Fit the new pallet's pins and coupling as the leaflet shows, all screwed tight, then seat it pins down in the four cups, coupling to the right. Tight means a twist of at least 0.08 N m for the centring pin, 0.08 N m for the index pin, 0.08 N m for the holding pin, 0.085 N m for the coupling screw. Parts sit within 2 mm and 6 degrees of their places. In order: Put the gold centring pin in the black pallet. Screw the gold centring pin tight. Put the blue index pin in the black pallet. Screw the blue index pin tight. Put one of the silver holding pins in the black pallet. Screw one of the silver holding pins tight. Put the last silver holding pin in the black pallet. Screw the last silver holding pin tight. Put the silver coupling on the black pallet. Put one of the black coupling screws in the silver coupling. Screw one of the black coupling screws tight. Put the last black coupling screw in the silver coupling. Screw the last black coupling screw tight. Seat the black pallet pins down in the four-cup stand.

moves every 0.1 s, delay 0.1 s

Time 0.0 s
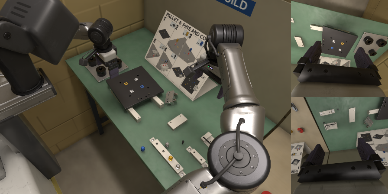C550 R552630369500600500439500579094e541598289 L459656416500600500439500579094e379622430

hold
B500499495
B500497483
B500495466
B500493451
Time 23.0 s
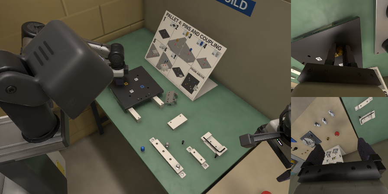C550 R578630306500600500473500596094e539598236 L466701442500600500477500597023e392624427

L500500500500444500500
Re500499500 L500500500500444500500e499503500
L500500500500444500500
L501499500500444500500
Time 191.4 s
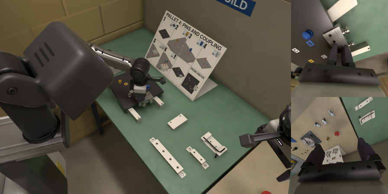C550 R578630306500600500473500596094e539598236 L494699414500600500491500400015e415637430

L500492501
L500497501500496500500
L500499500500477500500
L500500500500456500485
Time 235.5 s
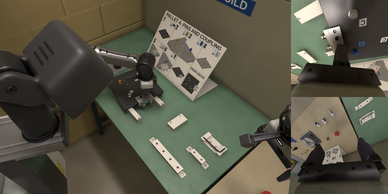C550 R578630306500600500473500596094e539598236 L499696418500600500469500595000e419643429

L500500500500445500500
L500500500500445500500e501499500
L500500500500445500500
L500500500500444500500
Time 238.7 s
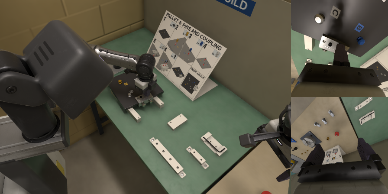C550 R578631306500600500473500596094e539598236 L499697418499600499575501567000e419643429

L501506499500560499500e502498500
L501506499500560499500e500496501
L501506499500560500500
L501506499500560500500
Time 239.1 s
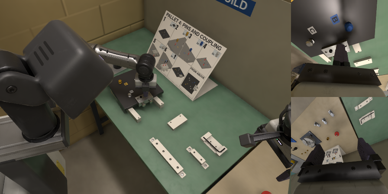C550 R578631306500600500473500596094e539598236 L499697418500600500597500475000e419641430

L501506499500559500500
L500506499500559499500
L500506499500560499500
L500506499500556500500
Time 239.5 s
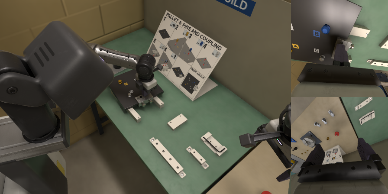C550 R578630306500600500473500596094e539598236 L499697418500600500553500415000e419641430

L500506499500536500500
hold
L500506499500503500500
hold
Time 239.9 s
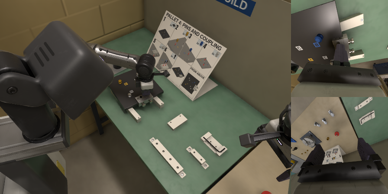C550 R578630306500600500473500596094e539598236 L500697418500600500513500401000e419641430

L500505499
L500501499
L500497499
hold
L500498501500496500500
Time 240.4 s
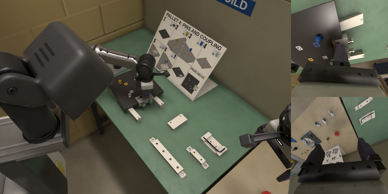C550 R578630306500600500473500596094e539598236 L500697418500600500512500401000e419641430

L500499501500476500500
L500500500500454500500
L500500499500444500500
L500500500500442500500
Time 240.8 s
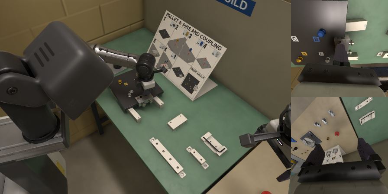C550 R578630306500600500473500596094e539598236 L499696418500600500555500417000e419641430

L500500500500441500500e501498500
L500500500500442500500
L500500500500442500500
L500501500500442500500
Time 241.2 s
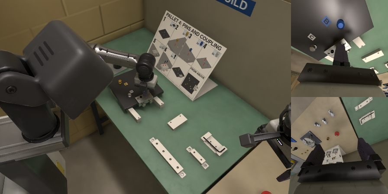C550 R578630306500600500473500596094e539598236 L499696418500600500599500489000e419641430

L500500500500441500500
L500500500500441500500
L500500500500442500500
L500500500500442500500
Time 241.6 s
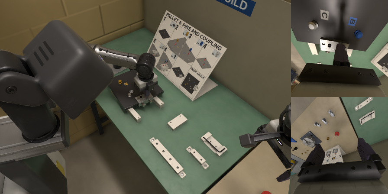C550 R578630306500600500473500596094e539598236 L499696418500600500579500561000e419642430

L500500500500442500500
L500501500500441501500
L500500500500441500500e501499500
L500500500500442500500
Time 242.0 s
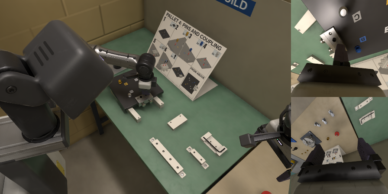C550 R578630306500600500473500596094e539598236 L499696418500600500504500600000e419643429

L500500500500442500500
L500501500500442500500
L500500500500442500500
L500500500500442500500
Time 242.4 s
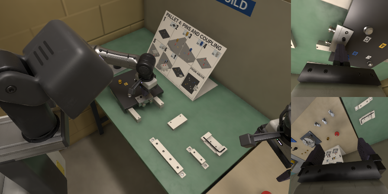C550 R578630306500600500473500596094e539598236 L500696418500600500426500567000e419643429

L500500500500441500500
L500500500500441500500
L500500500500442500500e499497501
L500500500500442500500
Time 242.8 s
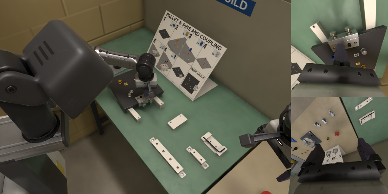C550 R578630306500600500473500596094e539598236 L500696418500600500401500485000e419644429

L500500500500441500500
L500502500500446500500
L500504500501466500500
L500505500
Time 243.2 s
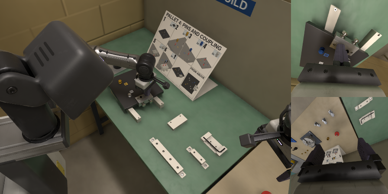C550 R578630306500600500473500596094e539598236 L500697418500600500445500416000e419644429

L500505500500498500500
L500506500500504500500
L500506500500525500500
L500506500500547500500
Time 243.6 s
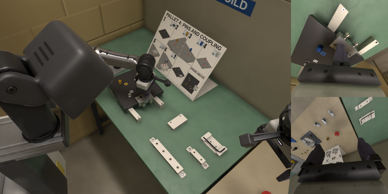C550 R578630306500600500473500596094e539598236 L500697418500600500450500414000e419644429

L500506500500557500500
L500506500500560500500
L500506500500560500500
L500506500500560500500
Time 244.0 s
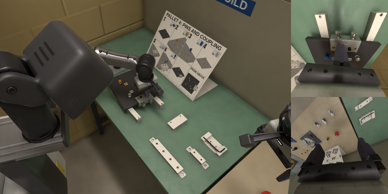C550 R578631306500600500473500596094e539598236 L499697418500600500402500479000e419644429

L500506500500560500500
L500506500500559500500
L500506500500559500500e503498500
L500506500500560500500e503498500
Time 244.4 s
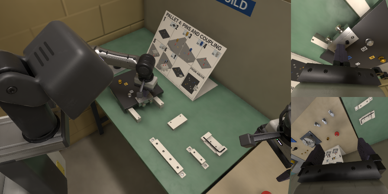C550 R578631306500600500473500596094e539598236 L499697418500600499421501561000e419643429

L500506500500560500500e501499500
L501506500500560500500e501500500
L501506500500560500500
L501506500500559500500
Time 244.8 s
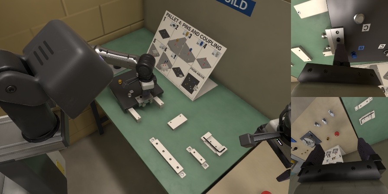C550 R578630306500600500473500596094e539598236 L499697418500600499486501599000e419642429

L501506500500559499500
L501506500500560499500
L501506500501560500500
L501507500501560500500
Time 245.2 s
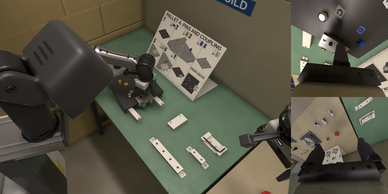C550 R578631306500600500473500596094e539598236 L499697418500600500575501566000e419642429

L501507500500560500500
L501507499500560500500
L501507499500559500500
L501507499500559500500
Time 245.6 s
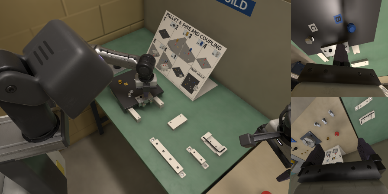C550 R578630307500600500473500596094e539598236 L499698418500600500599501485000e419642429

L501507499500560500500
L500507499499560500500e500496501
L500507499499560500500
L500507499500556500500
